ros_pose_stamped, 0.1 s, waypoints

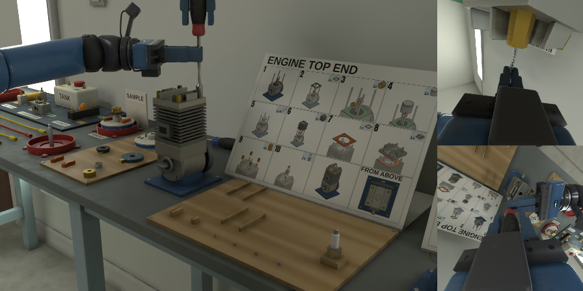R 645 82 347, 0 0 -100, -62 79 0, 40. L 643 85 277, 60 -80 0, 80 60 1, 7. Base. Camera -102 -605 415, 72 61 -31, 65 -76 0
right_pose: {position: {x: 0.6450, y: 0.0815, z: 0.3471}, orientation: {x: -0.327, y: 0.945, z: 0.000, w: 0.000}}
right_gripper: {position: 0.0397}
left_pose: {position: {x: 0.6427, y: 0.0851, z: 0.2767}, orientation: {x: 0.320, y: 0.631, z: -0.316, w: 0.632}}
left_gripper: {position: 0.0067}
base: {forward: 0.0000, left: 0.0000, turn_left: 0.000}

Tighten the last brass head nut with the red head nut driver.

right_pose: {position: {x: 0.6449, y: 0.0816, z: 0.3478}, orientation: {x: -0.323, y: 0.946, z: 0.000, w: 0.000}}
right_gripper: {position: 0.0650}
left_pose: {position: {x: 0.6415, y: 0.0850, z: 0.2760}, orientation: {x: 0.318, y: 0.634, z: -0.314, w: 0.631}}
left_gripper: {position: 0.0000}
base: {forward: -0.0004, left: 0.0001, turn_left: 0.000}
